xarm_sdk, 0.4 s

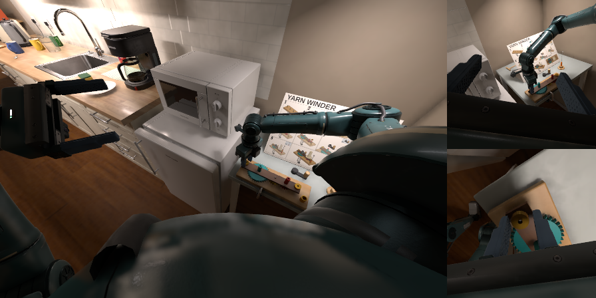R 404 -311 885, 0 -1 -100, 27 -96 1, 33. L 413 51 1260, -2 -100 -7, -92 4 -38, 110. Base. Head -28 49. Camera 99 -36 1420, 59 -31 -75, -46 -89 0
right.set_servo_cartesian([403.6, -311.4, 885.0, 179.2, 0.3, 15.5])
right.set_gripper_position(257)
left.set_servo_cartesian([413.0, 51.0, 1259.7, -100.4, -67.4, -171.5])
left.set_gripper_position(850)
base.move(0.0, 0.0, 0.0)
head.move(-27.5, 48.6)

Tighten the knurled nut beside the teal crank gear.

right.set_servo_cartesian([403.2, -311.1, 884.9, 179.3, 0.3, 22.8])
right.set_gripper_position(134)
